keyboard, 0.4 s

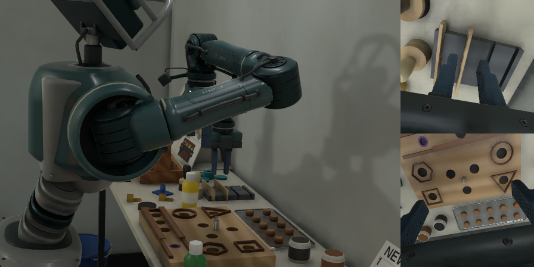R 11 316 1459, 0 100 0, -29 0 96, 110. L 85 501 1850, -1 100 0, 96 1 28, 27. Base. Camera 574, 1 21 98, 100 -5 0

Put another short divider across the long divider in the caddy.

L> a1 f20 s4
